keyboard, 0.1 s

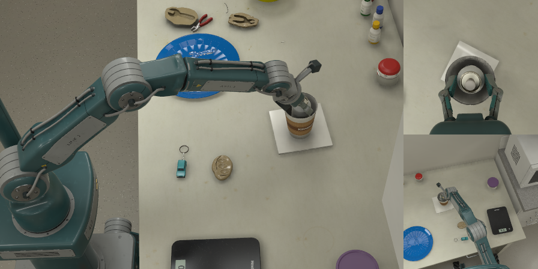R 126 1404 1103, 36 89 28, 61 1 -79, 48. Camera 1527, -8 81 59, 100 10 0

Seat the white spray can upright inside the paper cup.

> f2 x10
